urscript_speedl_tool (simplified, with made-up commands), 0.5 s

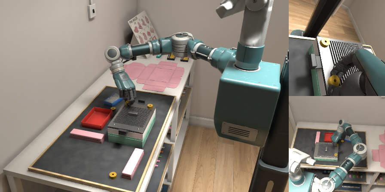R -63 632 1114, 1 100 0, 58 0 -82, 18, tips 14 29 124, 24 62 126, 6 63 126, -10 43 56, -22 42 51. Base. Camera 743, 1 48 88, 100 -2 0

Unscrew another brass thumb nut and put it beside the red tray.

speedl(in_tool([0.000, 0.000, -0.007, 0.01, 0.00, 0.48]), a=5)
rq_move(199)
set_thumb([0.003, -0.036, 0.010])
set_index([0.003, 0.021, 0.005])
set_middle([0.000, 0.020, 0.007])
set_ring([0.000, 0.000, 0.000])
set_little([0.000, 0.000, 0.000])
set_base([0.000, 0.000, 0.000])
